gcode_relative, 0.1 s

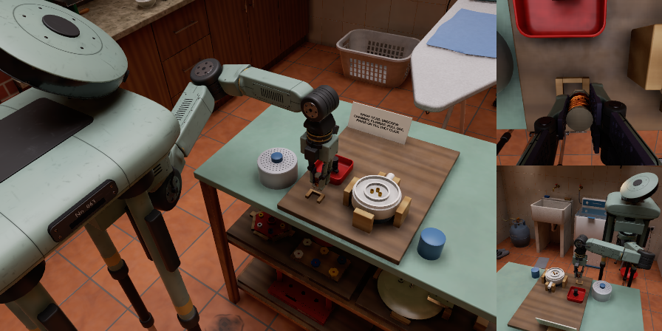R 544 -291 916, 0 0 -100, -5 -100 0, 21. Camera -187 -663 1696, 58 49 -66, 57 -81 -10

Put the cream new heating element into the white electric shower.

G91 G1 X3.6 Y-16.8 Z13.2 A0.0 B0.0 C0.0 S8.9
